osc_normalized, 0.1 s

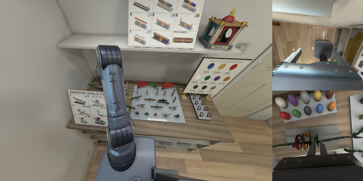R 254 -612 133, -2 -18 -98, -99 11 0, 13. L 410 176 323, 0 0 -100, 0 -100 0, 110. Base. Head -86 49. Camera -23 -78 761, 5 -65 -76, -100 -7 0

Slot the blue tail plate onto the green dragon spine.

[0.001, -0.003, 0.038, 0.000, 0.000, 0.000, 0.68, 0.000, 0.000, 0.000, 0.000, 0.000, 0.000, -1.00, 0.000, 0.000, 0.000, 0.000, 0.000]
